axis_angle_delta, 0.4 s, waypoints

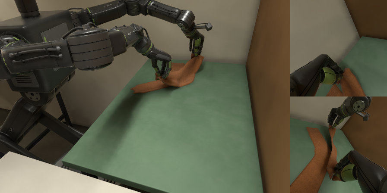R 475 110 885, 4 2 -100, 88 47 4, 0, tips 15 39 125, 21 51 126, 4 49 126, -12 47 122, -28 49 109. L 639 354 885, 3 3 -100, -48 -87 -4, 0, tips 15 -39 125, 21 -52 126, 3 -49 127, -13 -47 122, -28 -49 109. Base. Camera 569 -652 1271, -19 82 -55, 98 18 -7

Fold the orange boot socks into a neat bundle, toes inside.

right position: 0.2 0.0 -0.1; rotation: 0.20 0.90 -0.38 0.1; thumb: 0.6 4.1 -2.3; index: -0.3 -2.5 -1.3; middle: 0.1 -1.2 -0.7; ring: 0.0 0.1 0.0; little: 0.0 0.0 0.0
left position: 0.2 0.0 -0.1; rotation: 0.03 1.00 0.08 0.1; gripper: 0.0; thumb: 0.6 -4.3 -2.5; index: -0.3 2.5 -1.2; middle: 0.3 1.4 -0.8; ring: 0.0 0.0 0.0; little: 0.0 0.0 0.0
base: 0.0 0.0 0.0
